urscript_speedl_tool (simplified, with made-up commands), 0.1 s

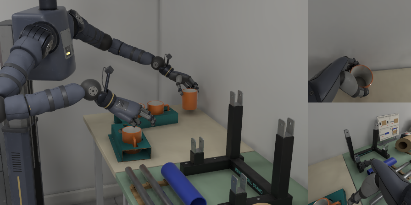R -56 560 1481, 28 74 60, 91 0 -43, 96, tips 15 -13 123, 24 106 124, 7 106 125, -10 41 66, -21 39 60. L 177 659 2129, 30 71 -64, -90 0 -43, 73, tips 15 -5 125, 21 -93 126, 3 -93 125, -13 -89 122, -28 -91 108. Base. Camera 1622, 0 32 95, 100 0 0

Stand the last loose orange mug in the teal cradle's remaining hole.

right: speedl(in_tool([0.000, 0.000, 0.000, 0.00, 0.00, 0.00]), a=5)
right: rq_move(0)
right: set_thumb([0.000, 0.000, 0.000])
right: set_index([0.000, 0.000, 0.000])
right: set_middle([0.000, 0.000, 0.000])
right: set_ring([0.000, 0.000, 0.000])
right: set_little([0.000, 0.000, 0.000])
left: speedl(in_tool([0.149, 0.040, -0.132, 0.00, 0.00, 0.00]), a=5)
left: rq_move(102)
left: set_thumb([0.000, 0.000, 0.000])
left: set_index([0.000, 0.000, 0.000])
left: set_middle([0.000, 0.000, 0.000])
left: set_ring([0.000, 0.000, 0.000])
left: set_little([0.000, 0.000, 0.000])
set_base([0.000, 0.000, 0.00])
